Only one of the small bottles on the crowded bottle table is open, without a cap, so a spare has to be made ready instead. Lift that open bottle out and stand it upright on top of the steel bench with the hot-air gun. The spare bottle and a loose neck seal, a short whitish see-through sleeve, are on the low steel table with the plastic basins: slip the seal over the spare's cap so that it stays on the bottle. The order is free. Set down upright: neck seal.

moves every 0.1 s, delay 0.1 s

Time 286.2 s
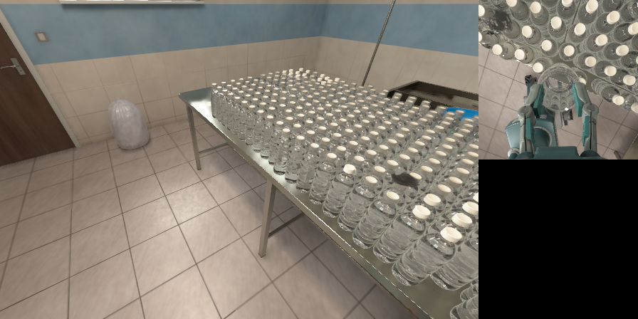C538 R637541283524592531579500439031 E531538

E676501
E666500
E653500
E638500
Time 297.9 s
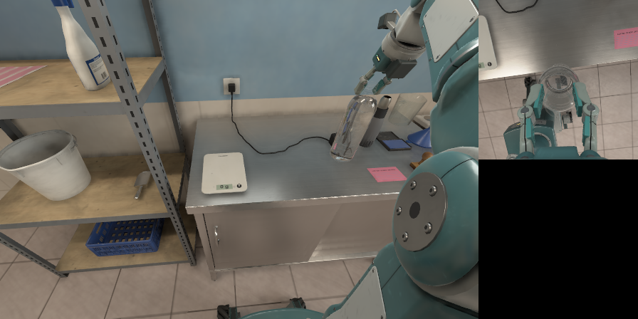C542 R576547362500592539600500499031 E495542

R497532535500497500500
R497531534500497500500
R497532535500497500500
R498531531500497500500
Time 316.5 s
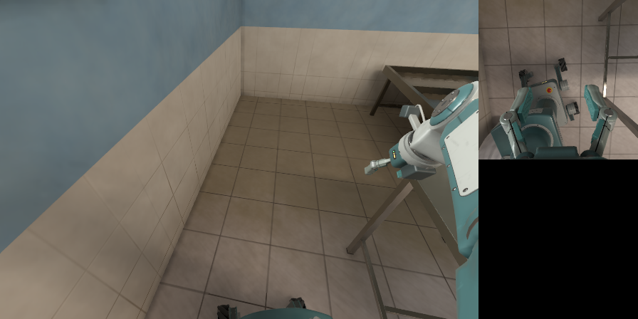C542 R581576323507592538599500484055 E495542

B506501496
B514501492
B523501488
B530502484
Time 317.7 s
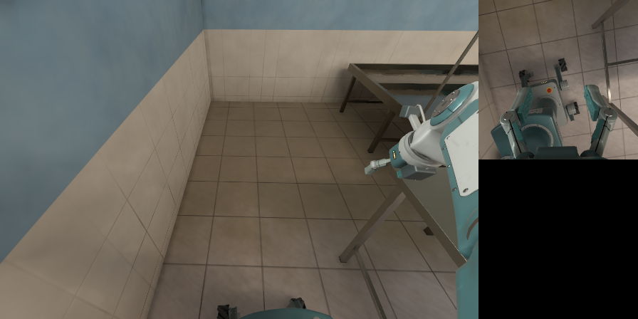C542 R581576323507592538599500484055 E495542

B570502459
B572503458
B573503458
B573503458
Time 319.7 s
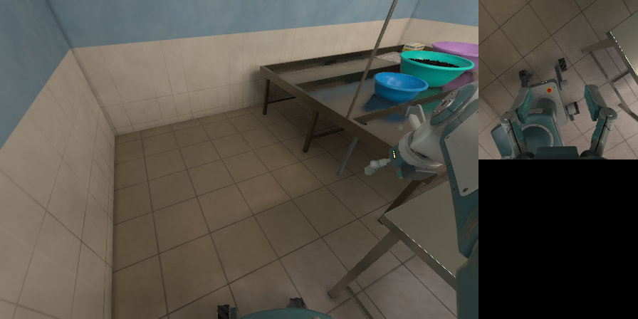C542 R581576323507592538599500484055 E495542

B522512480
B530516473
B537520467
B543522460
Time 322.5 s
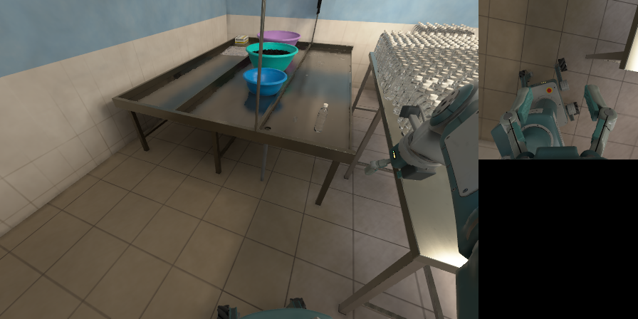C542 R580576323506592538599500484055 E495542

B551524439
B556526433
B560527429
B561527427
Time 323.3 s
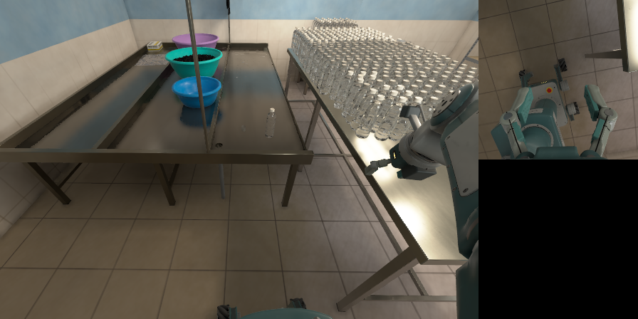C542 R581576323507592538599500484055 E495542

B551524439
B544521447
B537518455
B529514465
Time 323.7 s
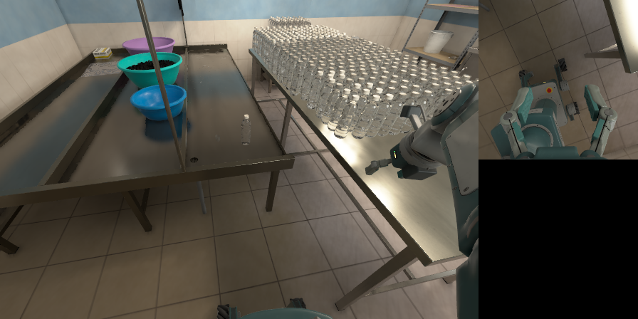C542 R581576323507592538599500484055 E495542

B520511475
B511506486
hold
hold
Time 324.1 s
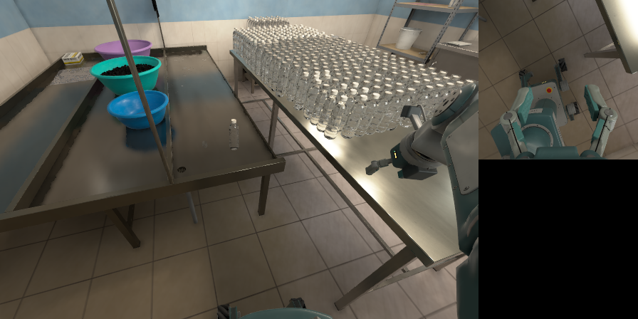C542 R581576323507592538599500484055 E495542

hold
hold
hold
B502500500
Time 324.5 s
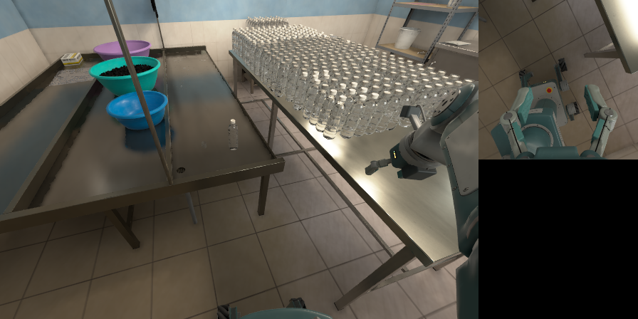C542 R581576323507592538599500484055 E495542

B507501502
B515502505
B524503508
B532503511
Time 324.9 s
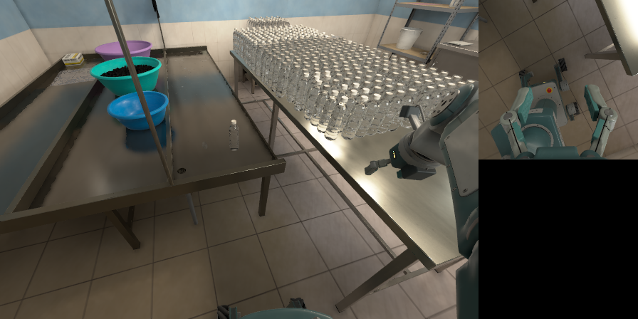C542 R580576323506592538599500484055 E495542

B539504513
B546506515
B552507517
B558508519
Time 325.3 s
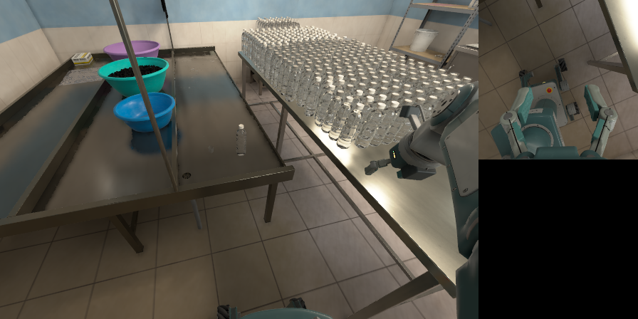C542 R580576323506592538599500484055 E495542

B562508521
B566509522
B568509523
B570509523
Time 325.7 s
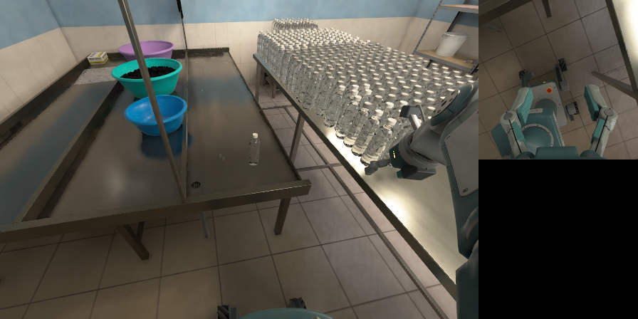C542 R580576323506592538599500484055 E495542

B570509523
B571510524
B570510523
B566509522
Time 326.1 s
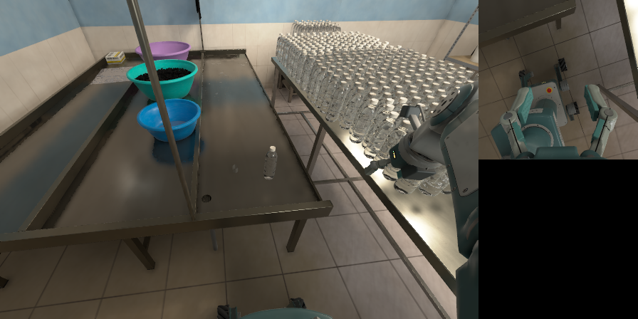C542 R580576323506592538599500484055 E495542

B562508521
B558508520
B554507518
B548506516
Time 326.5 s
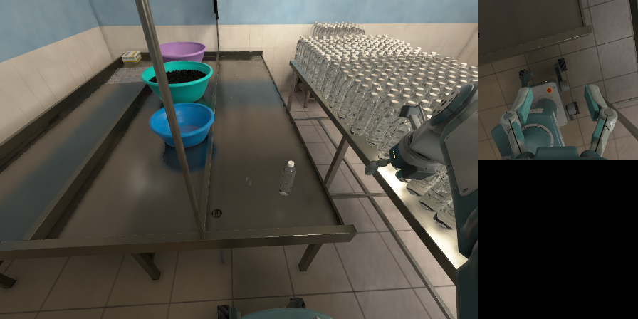C542 R580576323507592538599500484055 E495542

B541505514
B533504511
B526503508
B517502506
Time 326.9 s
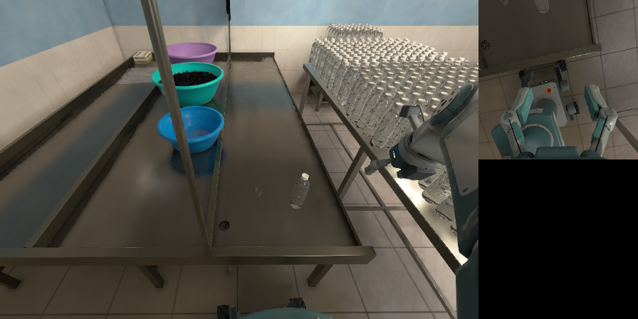C542 R581576323507592538599500484055 E495542

B509501503
hold
hold
hold
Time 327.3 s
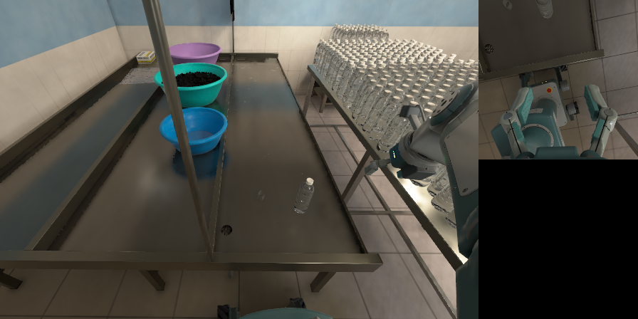C542 R581576323507592538599500484055 E495542

hold
hold
R497506506500498500500
R492515514500496500500
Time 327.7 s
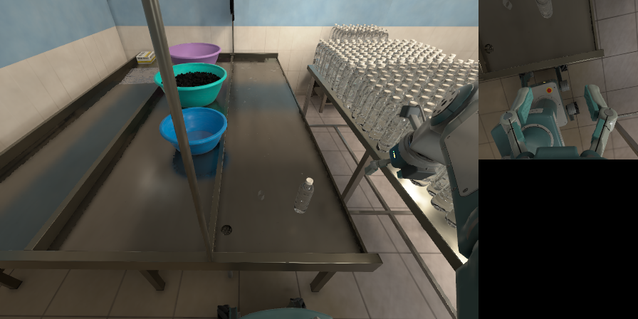C542 R580576324507592538599500484055 E495542

R487524522500495500500
R483531528501493500500
R482534531501492500500
R481535532501492501500
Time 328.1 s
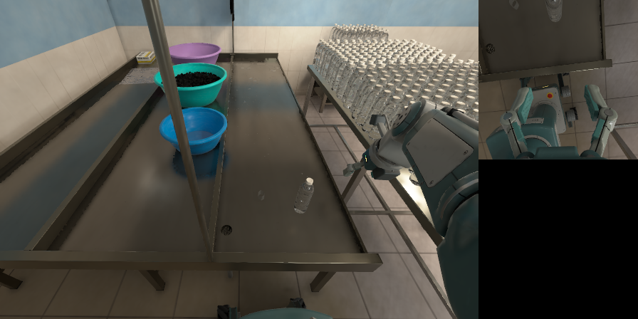C542 R574588334503592539600500493055 E495542

R481535532501492501500
R480535532501492500503
R480535532501492500500
R481535532501492500500
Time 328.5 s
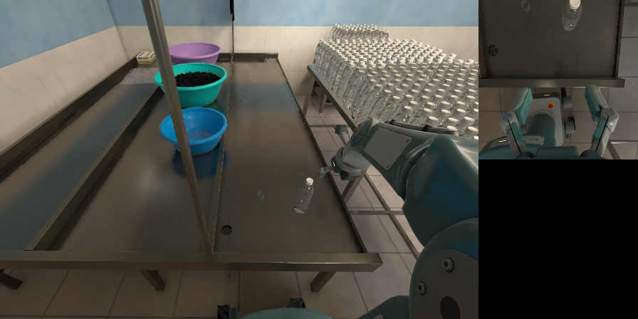C542 R566604348498592539600500505058 E495542

R481535532501491500500
R481535532501491501500
R481536533501492501500
R481535531501493500500
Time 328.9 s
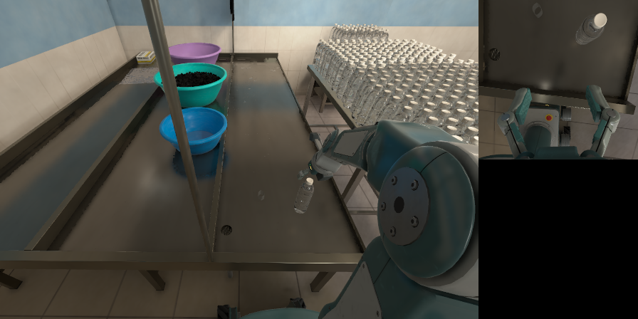C542 R558620362493592539599500517058 E495542

R481536531501493500500
R482537530501493500500
R483538530501493501500
R483538529501494501500
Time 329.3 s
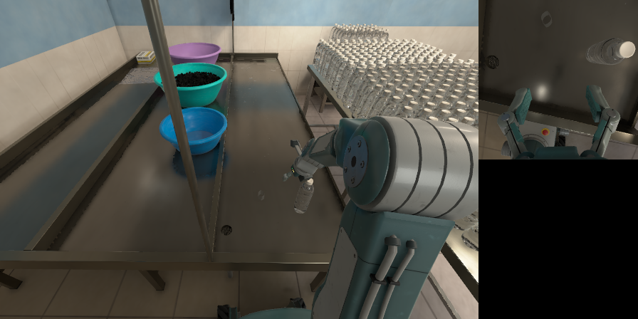C542 R549637375489592538596500527058 E495542

R483539528501494500500
R483539527501494500500
R485540526501495500500
R485541526501496500500
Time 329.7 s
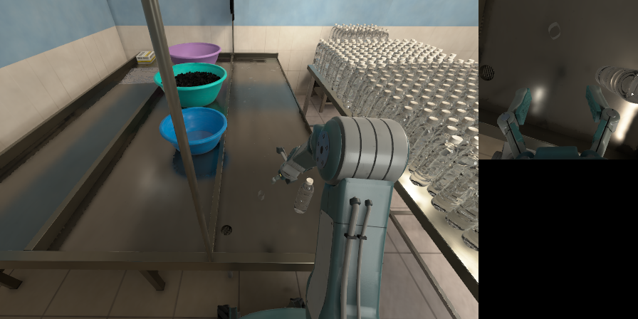C542 R542654387485592538593500536058 E495542

R485541525501496500500
R486541524500496500500
R486543524500497500500
R487543524501497501500
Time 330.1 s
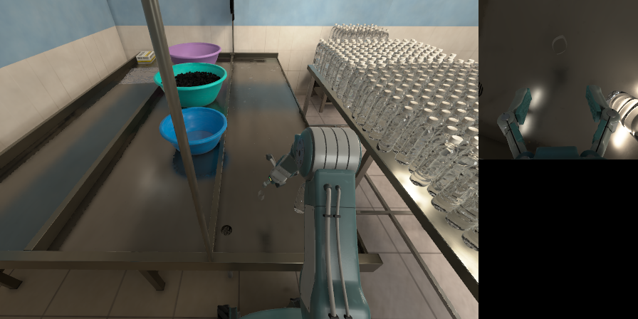C542 R536673398484592536591500541058 E495542

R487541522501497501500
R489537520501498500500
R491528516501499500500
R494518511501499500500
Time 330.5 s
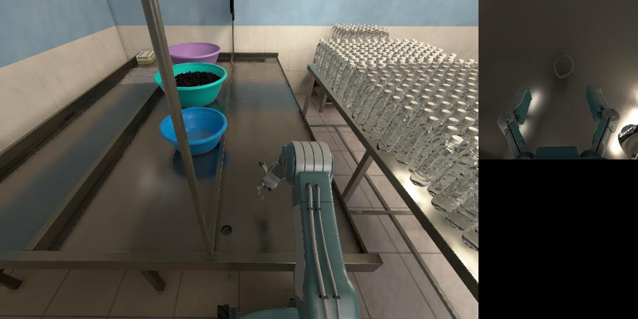C542 R530691407482592536590500544058 E495542

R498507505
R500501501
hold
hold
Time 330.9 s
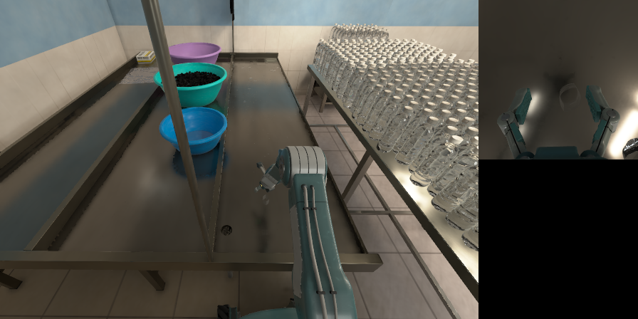C542 R529694409482591537589500545058 E495542

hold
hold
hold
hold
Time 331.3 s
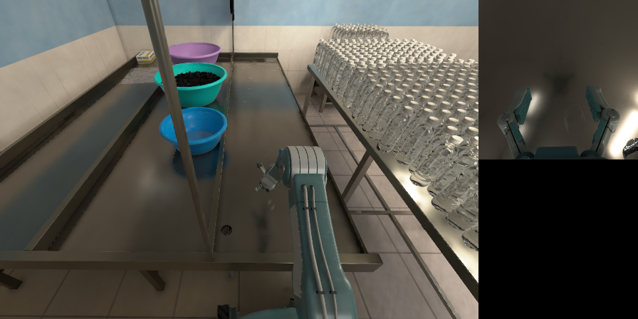C542 R529694409482591537589500545058 E495542

R504501496499503500500
R508504492498507500500
R512508488498510500500
R514509486497512499497
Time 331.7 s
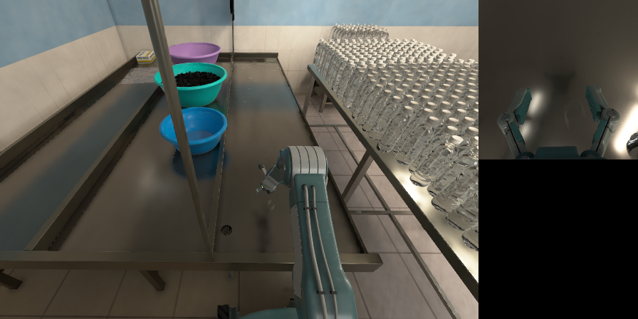C542 R531696407484592536592501539058 E495542

R515511485496514499500
R515511485497514499497
R515511485497514499500
R514510486497513499500
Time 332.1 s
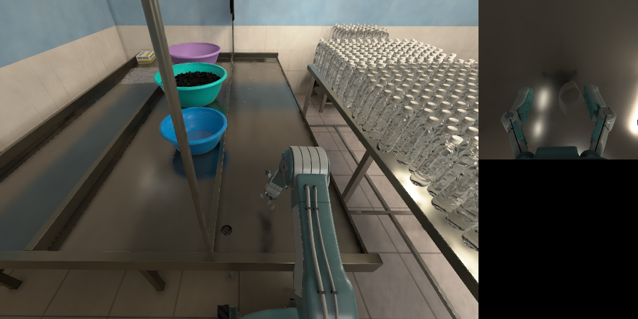C542 R538701401493594534598501520054 E495542

R511512489497510500500
R508513493498507500500
R505513497499504499500
R502514499
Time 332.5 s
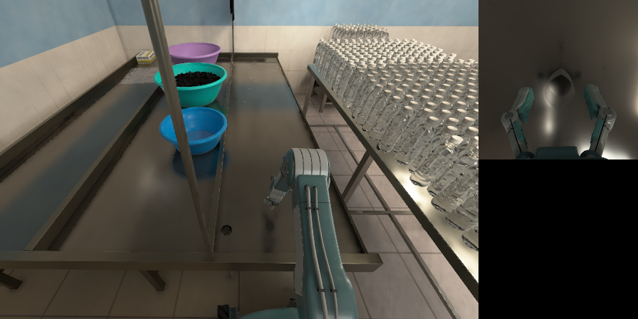C542 R542707397498595531600501506054 E495542

R501515500
R500513500
R500507500
hold
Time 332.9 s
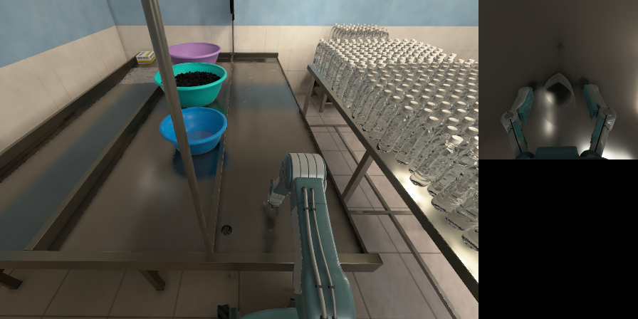C542 R542713398498595531600500505054 E495542

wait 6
R501498499500500500475
hold
hold
R500498500
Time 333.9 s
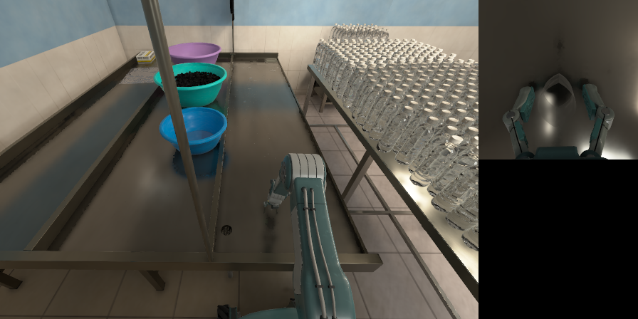C542 R542713398498595531600500505047 E495542

hold
hold
hold
R500499499500500501490
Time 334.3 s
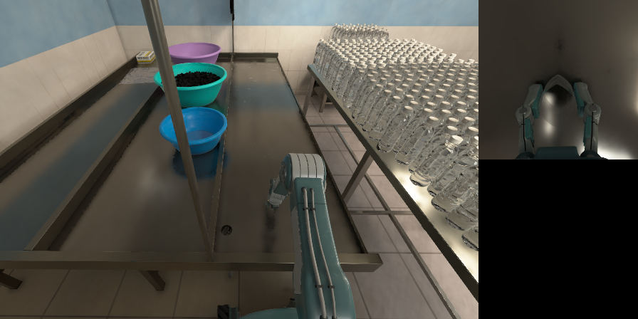C542 R542713398498595531600500506034 E495542

hold
hold
R501493499
R501483499
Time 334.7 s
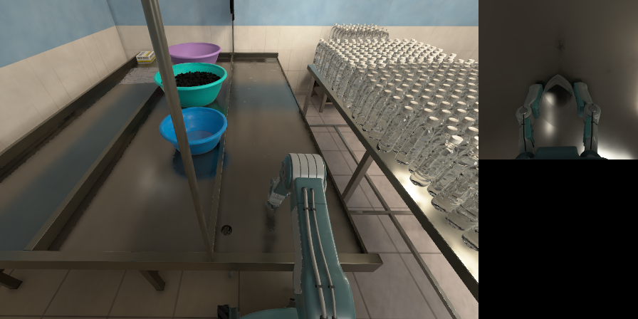C542 R542713398498595531600501506034 E495542

R501473499
R502467499500499500500
R504461498
R506454497500499500500
